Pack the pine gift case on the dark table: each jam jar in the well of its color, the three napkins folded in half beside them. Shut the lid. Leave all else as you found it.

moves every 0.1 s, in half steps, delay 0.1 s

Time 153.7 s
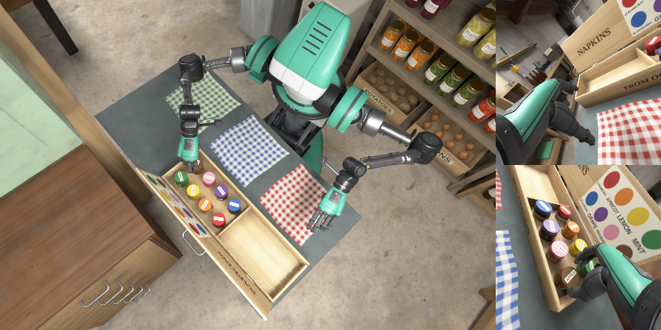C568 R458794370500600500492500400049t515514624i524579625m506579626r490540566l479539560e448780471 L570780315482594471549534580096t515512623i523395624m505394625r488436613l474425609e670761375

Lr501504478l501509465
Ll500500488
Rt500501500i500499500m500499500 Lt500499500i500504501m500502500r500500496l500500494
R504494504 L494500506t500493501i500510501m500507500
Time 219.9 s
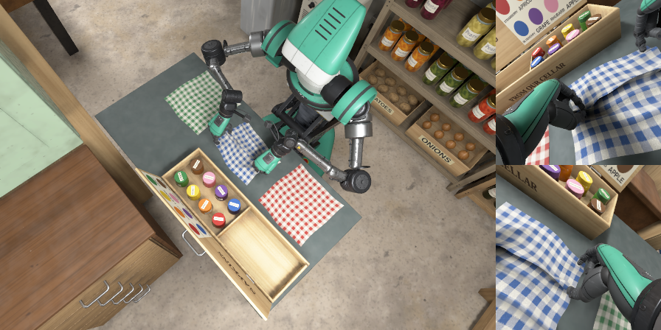C568 R485814408516599506428516432034t515513624i515581625m506544574r491540566l479539560e470789499 L522815375491599510575500567000t516463623i520449624m507455562r490457556l478458551e618801355

R500504498
R498504498
R494504494
R489504491
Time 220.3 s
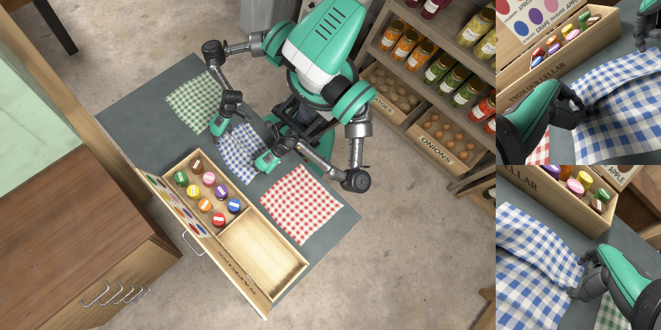C568 R485814408516599505428515432034t515513624i515580625m506544574r491540566l479539560e470790499 L522815375491599510575500567000t516463623i520449624m507455562r490457556l478458551e618801356

R487504489
R487502487
R487502487i500505501
R487502487i500506501
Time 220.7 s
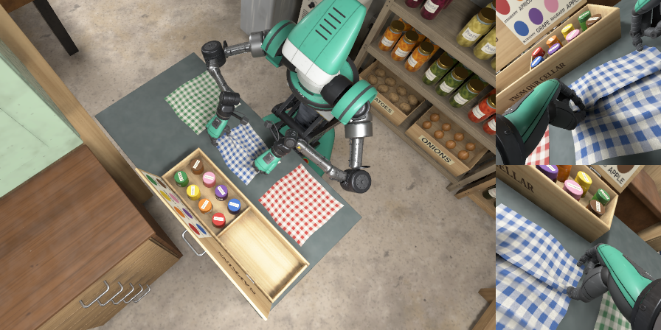C568 R482814405516599506429516432032t515513624i515576625m506544574r491540566l479539560e470790498 L522815375491599510575500567000t516463623i520449624m507455562r490457556l478458551e618801356

R487502487i500507501
R487502487i499508500
R487504489i499509500
R487502489
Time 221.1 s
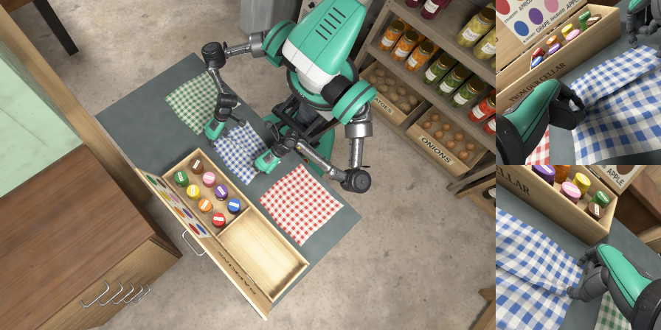C568 R480814403516599505429516432032t515513624i515577625m506544574r491540566l479539560e471790496 L522815375491599510575500567000t516463623i520449624m507455562r490457556l478458551e618801356

R485502487i499509500
R485502487i499509500
R487502489
R487504489i500507500
